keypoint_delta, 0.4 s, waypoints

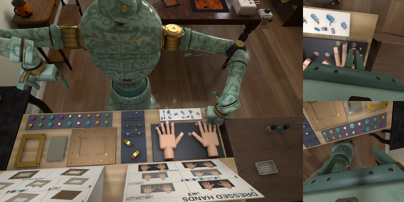R -389 637 397, 0 100 0, -100 0 -5, 110. L 356 828 335, 0 100 0, 100 0 -7, 7. Base. Camera 1682, 5 88 47, 100 -5 0

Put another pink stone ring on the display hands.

R500500500 L498500473495500500504500500 B500500500
